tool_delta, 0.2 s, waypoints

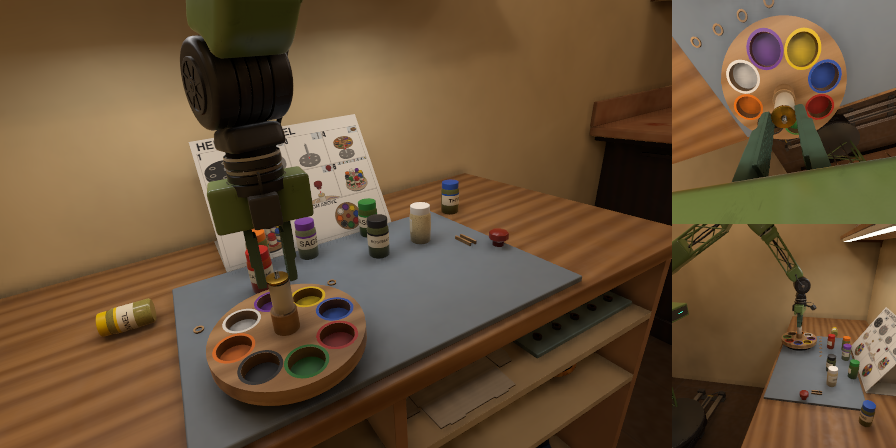R -102 240 395, 0 100 0, 95 0 31, 28. Base. Camera 372, -4 39 92, 99 11 0

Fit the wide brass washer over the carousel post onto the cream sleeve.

R500499500500500500515 B500500500
